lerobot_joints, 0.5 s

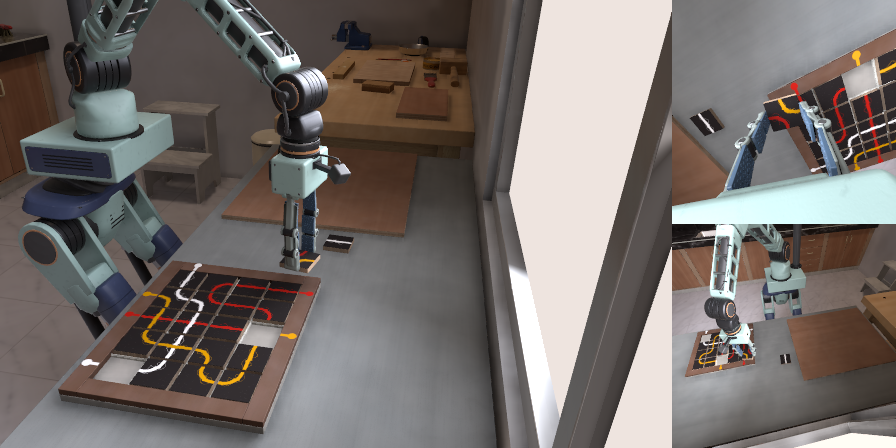R joints 34 46 10 82 -9 53 -10, 543 -266 89, -1 1 -100, -19 -98 0, 54. Torso joints 355. Base. Camera 761 -1087 573, -17 88 -45, 98 19 2
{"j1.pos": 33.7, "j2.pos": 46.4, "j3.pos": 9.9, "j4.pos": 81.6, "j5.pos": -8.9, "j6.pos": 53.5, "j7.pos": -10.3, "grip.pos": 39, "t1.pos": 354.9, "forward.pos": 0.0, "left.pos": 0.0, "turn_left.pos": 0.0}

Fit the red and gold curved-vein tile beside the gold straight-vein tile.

{"j1.pos": 43.3, "j2.pos": 54.5, "j3.pos": 10.7, "j4.pos": 68.0, "j5.pos": -10.6, "j6.pos": 58.7, "j7.pos": -28.4, "grip.pos": 34, "t1.pos": 354.9, "forward.pos": -0.1, "left.pos": -0.1, "turn_left.pos": 0.0}
